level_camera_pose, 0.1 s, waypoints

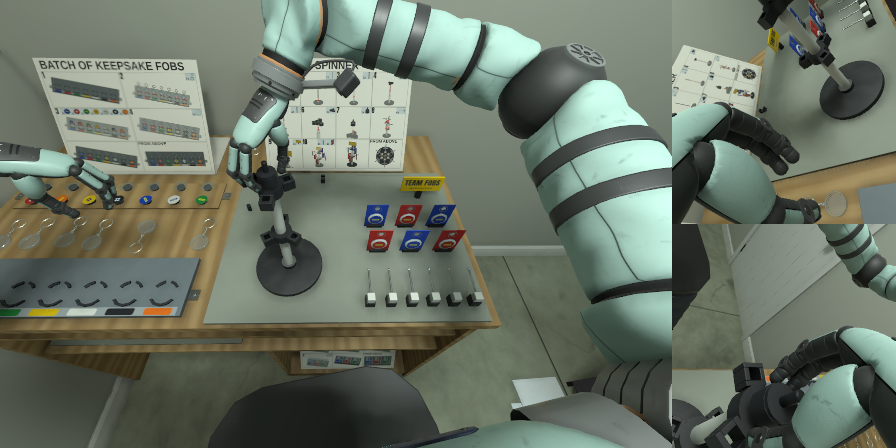R -97 266 295, 0 100 1, -71 0 -70, 36, tips 12 15 104, 20 63 105, 5 63 105. L -368 302 263, 0 100 0, -86 0 -51, 31, tips 13 -18 105, 20 -61 106, 6 -61 106. Base. Head -10 48. Camera 553, 1 79 61, 100 -1 0
R476566324500600501429500430036t500500500i500500500m500500500 L408576316500600500414500449031t500500500i500500500m500500500 B500500500 E500500

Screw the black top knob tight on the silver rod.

R475566324500600500446500416036 E501499
